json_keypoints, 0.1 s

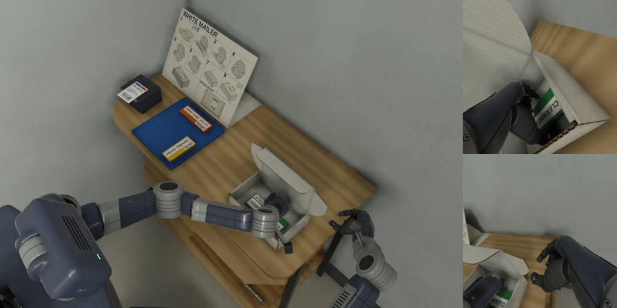R 661 -247 1026, 1 74 -67, 100 -2 0, 13, tips 15 27 124, 16 67 125, 7 43 74, -10 41 66, -21 39 59. L 599 -58 867, 1 40 -92, -100 3 0, 50, tips 14 -3 125, 15 -93 126, 6 -44 68, -10 -42 60, -22 -40 54. Base. Camera 94 -414 2019, 41 43 -80, 73 -68 0
{"right": {"points": [659.1, -336.1, 1106.6, 644.2, -246.7, 1026.3, 676.9, -247.2, 1026.3], "thumb": [14.9, 27.3, 124.3], "index": [15.6, 66.6, 125.3], "middle": [6.6, 43.4, 73.9], "ring": [-9.8, 40.7, 65.7], "little": [-21.4, 38.8, 59.5]}, "left": {"points": [598.2, -106.6, 976.7, 564.3, -57.2, 866.9, 634.7, -59.1, 866.9], "thumb": [14.3, -3.4, 124.6], "index": [15.1, -93.4, 125.5], "middle": [6.3, -44.2, 68.3], "ring": [-10.2, -41.5, 60.1], "little": [-22.0, -39.6, 53.9]}, "base": [0.0, 0.0, 0.000]}

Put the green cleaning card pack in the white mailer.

{"right": {"points": [658.9, -336.0, 1106.9, 644.1, -246.7, 1026.4, 676.7, -247.3, 1026.4], "thumb": [15.0, 27.7, 124.2], "index": [15.5, 66.8, 125.3], "middle": [6.6, 43.4, 73.8], "ring": [-9.7, 40.6, 65.4], "little": [-21.2, 38.8, 59.6]}, "left": {"points": [598.2, -106.4, 977.8, 563.4, -57.0, 868.1, 635.2, -59.0, 868.0], "thumb": [15.2, -4.0, 124.5], "index": [15.8, -95.7, 125.0], "middle": [6.3, -43.6, 73.5], "ring": [-10.1, -40.3, 65.3], "little": [-20.9, -39.5, 58.9]}, "base": [-0.1, -0.1, 0.000]}
